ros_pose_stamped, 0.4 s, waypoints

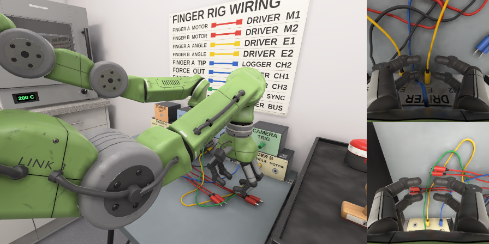R 477 -243 59, 0 0 -100, 1 100 0, 21, tips 19 -18 131, 18 18 131, -18 18 131, -18 -18 131. L 636 -4 24, 0 0 -100, 1 100 0, 23, tips 19 19 130, 18 -19 130, -18 -20 130, -18 19 130. Base. Camera 86 -402 370, 73 61 -32, 65 -76 1
right_pose: {position: {x: 0.4774, y: -0.2429, z: 0.0590}, orientation: {x: 0.003, y: 1.000, z: 0.002, w: 0.001}}
right_gripper: {position: 0.0207}
right_thumb: {thumb_x: 0.0187, thumb_y: -0.0185, thumb_z: 0.1308}
right_index: {index_x: 0.0184, index_y: 0.0182, index_z: 0.1308}
right_middle: {middle_x: -0.0184, middle_y: 0.0182, middle_z: 0.1307}
right_ring: {ring_x: -0.0184, ring_y: -0.0183, ring_z: 0.1306}
left_pose: {position: {x: 0.6356, y: -0.0039, z: 0.0242}, orientation: {x: -0.004, y: -1.000, z: -0.002, w: 0.002}}
left_gripper: {position: 0.0227}
left_thumb: {thumb_x: 0.0186, thumb_y: 0.0192, thumb_z: 0.1302}
left_index: {index_x: 0.0184, index_y: -0.0195, index_z: 0.1301}
left_middle: {middle_x: -0.0184, middle_y: -0.0200, middle_z: 0.1304}
left_ring: {ring_x: -0.0184, ring_y: 0.0188, ring_z: 0.1302}
base: {forward: 0.0000, left: 0.0000, turn_left: 0.000}

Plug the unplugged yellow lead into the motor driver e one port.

right_pose: {position: {x: 0.4773, y: -0.2429, z: 0.0591}, orientation: {x: 0.003, y: 1.000, z: 0.002, w: 0.001}}
right_gripper: {position: 0.0206}
right_thumb: {thumb_x: 0.0187, thumb_y: -0.0187, thumb_z: 0.1310}
right_index: {index_x: 0.0184, index_y: 0.0187, index_z: 0.1308}
right_middle: {middle_x: -0.0184, middle_y: 0.0180, middle_z: 0.1306}
right_ring: {ring_x: -0.0184, ring_y: -0.0183, ring_z: 0.1308}
left_pose: {position: {x: 0.6317, y: -0.0038, z: 0.0263}, orientation: {x: -0.004, y: -1.000, z: -0.002, w: 0.002}}
left_gripper: {position: 0.0205}
left_thumb: {thumb_x: 0.0186, thumb_y: 0.0187, thumb_z: 0.1302}
left_index: {index_x: 0.0184, index_y: -0.0180, index_z: 0.1301}
left_middle: {middle_x: -0.0184, middle_y: -0.0194, middle_z: 0.1311}
left_ring: {ring_x: -0.0184, ring_y: 0.0185, ring_z: 0.1303}
base: {forward: -0.0001, left: 0.0000, turn_left: 0.000}
